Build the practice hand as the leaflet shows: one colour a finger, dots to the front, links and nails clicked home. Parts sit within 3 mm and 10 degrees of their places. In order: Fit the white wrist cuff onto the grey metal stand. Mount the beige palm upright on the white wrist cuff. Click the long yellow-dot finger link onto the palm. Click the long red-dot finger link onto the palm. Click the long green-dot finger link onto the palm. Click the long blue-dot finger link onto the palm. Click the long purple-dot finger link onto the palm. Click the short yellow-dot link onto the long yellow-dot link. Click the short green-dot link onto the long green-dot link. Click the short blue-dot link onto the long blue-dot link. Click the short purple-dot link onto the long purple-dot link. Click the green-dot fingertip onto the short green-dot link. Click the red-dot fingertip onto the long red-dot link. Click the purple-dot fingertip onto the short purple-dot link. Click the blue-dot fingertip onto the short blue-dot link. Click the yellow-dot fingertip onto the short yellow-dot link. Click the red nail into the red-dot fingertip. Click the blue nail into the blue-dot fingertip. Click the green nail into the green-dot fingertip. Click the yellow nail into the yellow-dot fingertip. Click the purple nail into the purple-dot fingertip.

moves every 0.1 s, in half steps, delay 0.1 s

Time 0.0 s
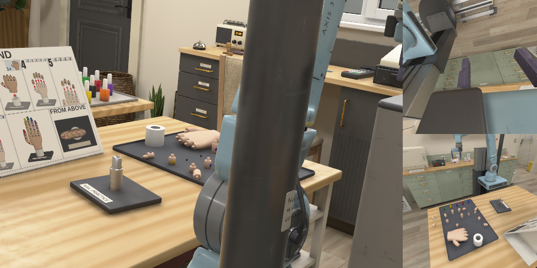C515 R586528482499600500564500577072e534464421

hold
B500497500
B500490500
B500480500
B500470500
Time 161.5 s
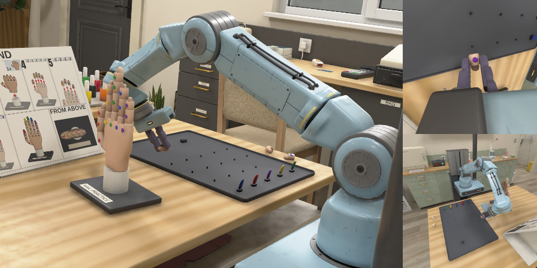C515 R481602583553584495576449460017e504522533

R536506468440462503500
R534506466440464506500
R536506465440464508500
R534506466440466511500
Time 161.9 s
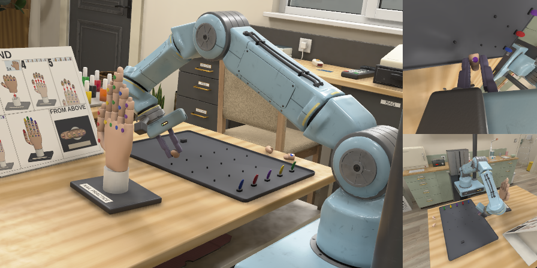C515 R489603575555579473583445508017e510521539

R534506469440466514500
R534506469440468517500
R533506468441470518500e534510537
R530506470445474520500e532510533
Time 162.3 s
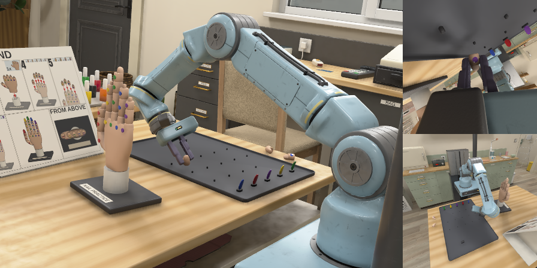C515 R496605568556569454581467549017e516522545

R528504474452478519500e527508527
R525504477462484515500
R525504480473488511500
R519504485485494508500
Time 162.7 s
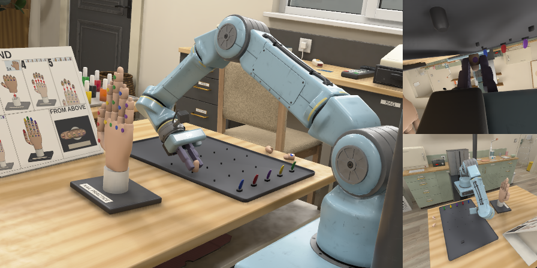C515 R502606563555559441574497567017e522524551

R512502489
R506500495
R501500499500500500500
hold
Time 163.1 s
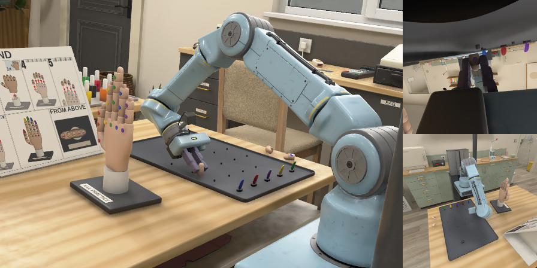C515 R505606561555558440573501568017e524523552

hold
R500502500500494500500
R500506500500488500500
R500508500
R501510499
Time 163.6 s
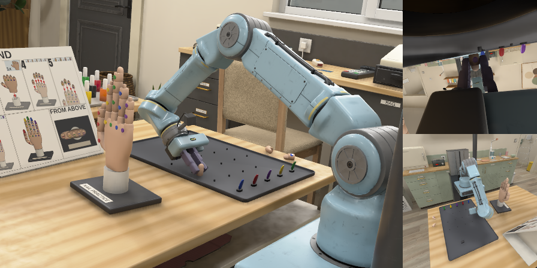C515 R505607561558558443570501572017e523523552

R501510499
R500508500501500501510
R500504500501500501507
hold
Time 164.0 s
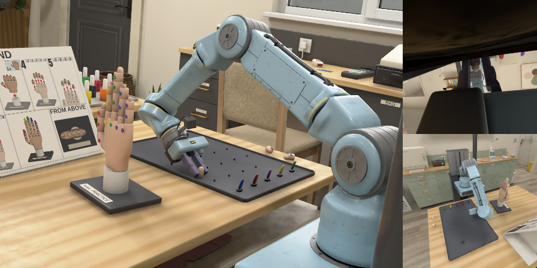C515 R505609561558558443570501572025e523524552

hold
hold
R497500497
R494500497
hold
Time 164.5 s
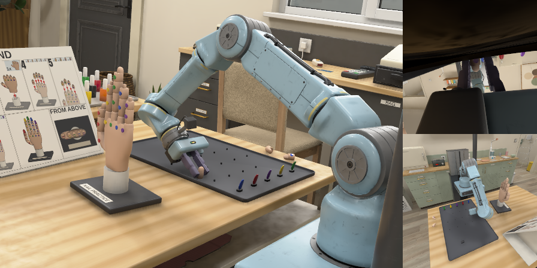C515 R505609561558558443570501572024e523524552

R499500499
hold
hold
R500484500
R500468500501500499500
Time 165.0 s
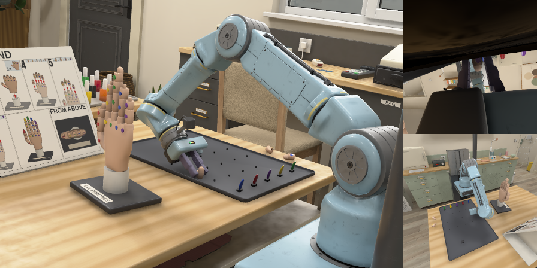C515 R504609560558558443570501572024e522524552

R500460500509504498500
R499462501517512495500
R500476503530524492500
R500490503542532489500
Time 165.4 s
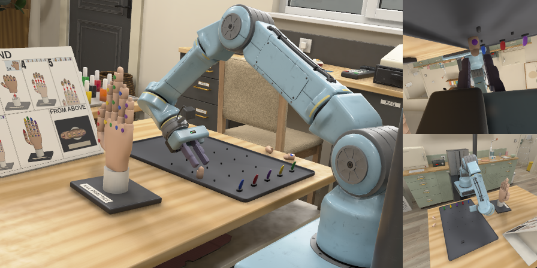C515 R504601560557561445572495569024e524517549

R501496504547538489500
R501498504547542489504
R500500506547546492500
R500498506546546494500
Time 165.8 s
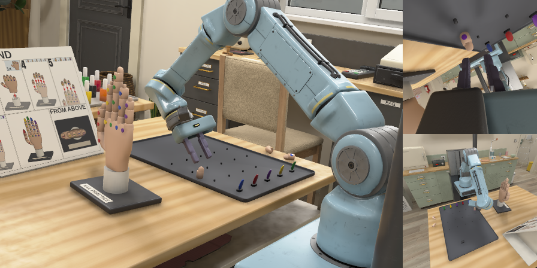C515 R504600561548574453586470541024e525508543

R501496507543548494500
R501498507541550495500
R501498507540550499500
R501498504538552500500
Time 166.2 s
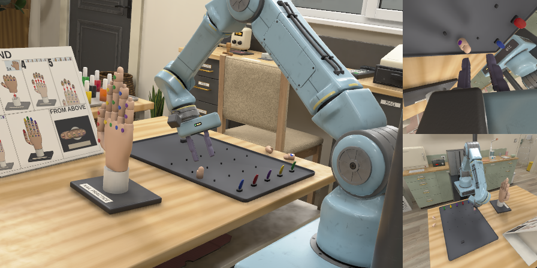C515 R504600563536586464591460496028e526500536

R501498504537554502500
R500498506534556504500
R501496507532556506500
R501496507531556507500
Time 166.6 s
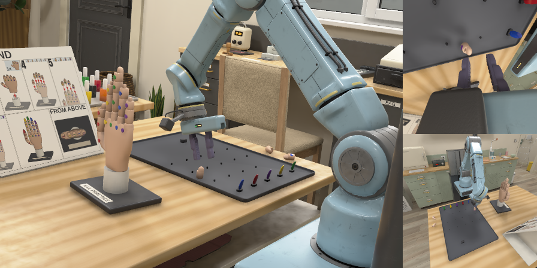C515 R505599564523595477581468450028e527493529

R500496506528556510500
R501496507525558513500
R501498507522554512500
R500498506516546512500
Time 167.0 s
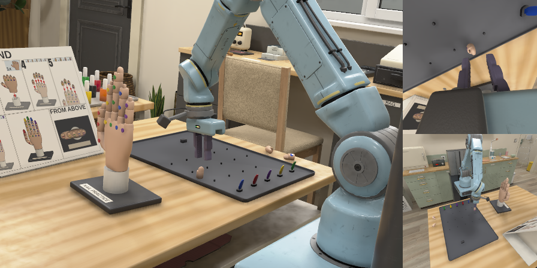C515 R505599565509599491552487416028e528488522

R500504503512534510500
R501512501508524506500
R500516500504512504500
R497514500
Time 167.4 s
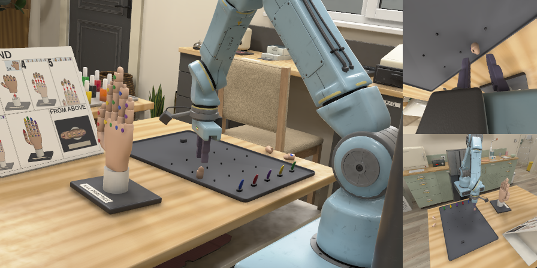C515 R505600566501600499528499404028e528486520

R500508500
hold
hold
hold
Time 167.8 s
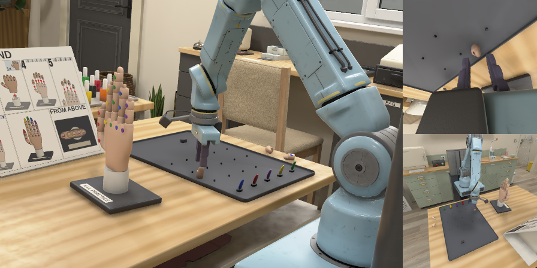C515 R505602566499600500526500404028e528487520

R501506501500508500500
R501512501500516500500e497508506
R503522500499518499500e492514510
R503530500500518500500e487518512
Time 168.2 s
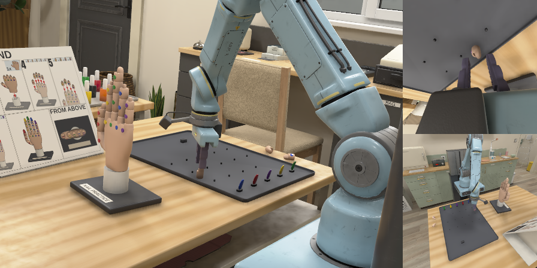C515 R505603566499600500519500402028e527487521

R501530499500512500500e487516512
R502526496e491512511
R502514496e497506506
R500504497
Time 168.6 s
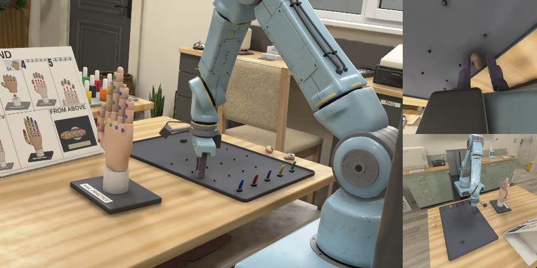C515 R505610566500600499512499401028e525491523

R500500497
R499500499500500500472
hold
hold
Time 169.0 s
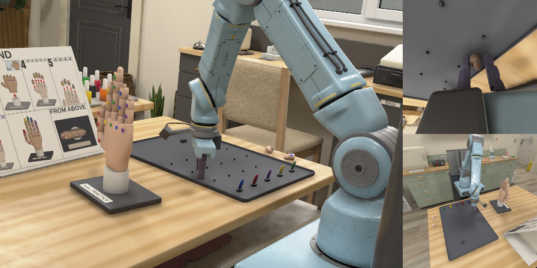C515 R505610565500600499512499401019e525491524

hold
hold
hold
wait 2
R500488500
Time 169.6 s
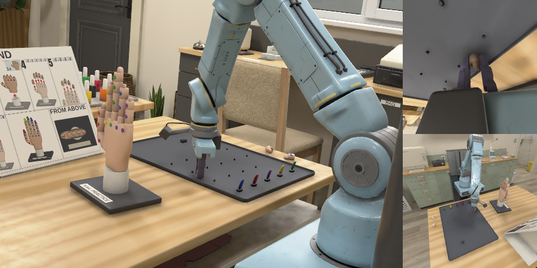C515 R505610565500600499512499401016e525491523

R501472499500498500500
R501450499500494500500
R500432500500486500500
R499408499500466500500
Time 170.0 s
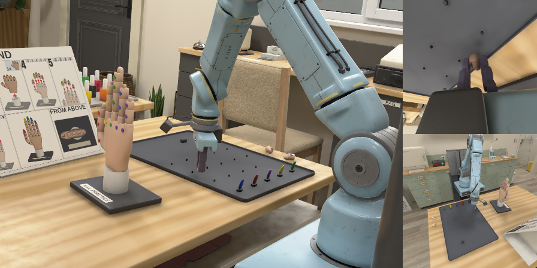C515 R506604565500600500514500401016e527488520

R496388496500450500500
R487378485500438500500
R476378473501434499500
R465384459500432497500
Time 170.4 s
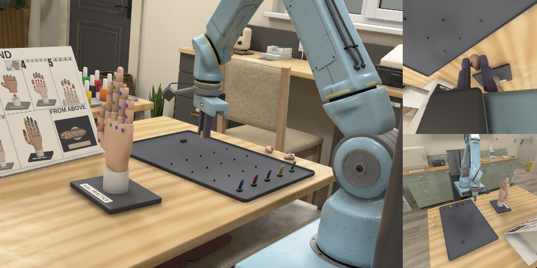C515 R504581564499600500547500411016e538477511

R454392447499432499500
R439410433500432500500
R429426422500432500500
R419452411500432500500
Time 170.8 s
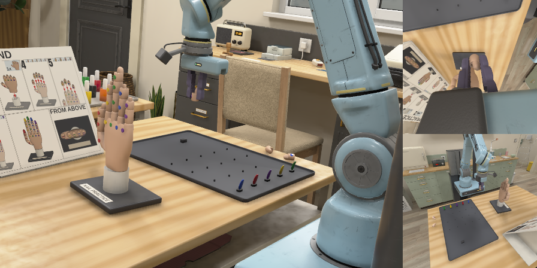C515 R495558553500600500584500445016e546470501

R415476407500432500500
R413478404500432500500
R415470407500434500500
R426470416499444501500
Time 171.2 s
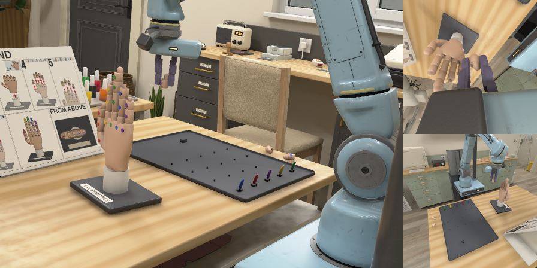C515 R477549533500600500600500494016e544469495

R440480431499458501500
R462508459500476500500
R485534484500490500500
R499536499
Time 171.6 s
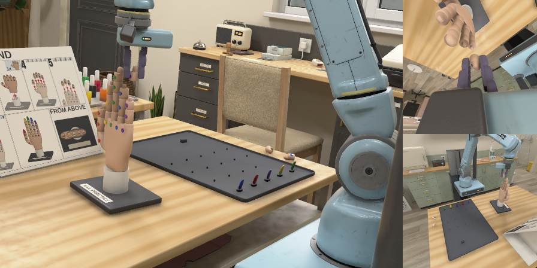C515 R464546518500600500597500526016e538471493

R501522501
R501508501500500500500
hold
R500500500
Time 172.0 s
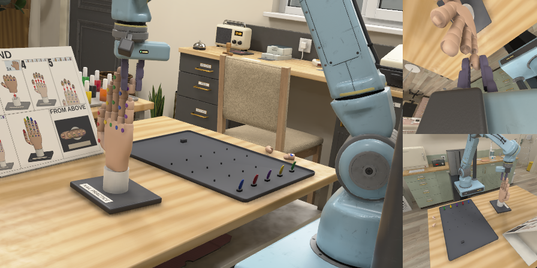C515 R464551518500600500596500527016e537472493

hold
hold
R500506500
R500514500500502500500
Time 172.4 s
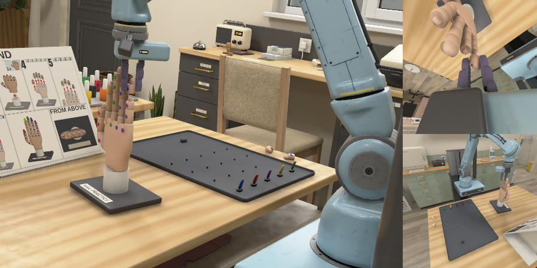C515 R464551518500600500596500527016e537472493

R501514501500498500500
R503510500500494500500
R501506501500494500500
R500506503
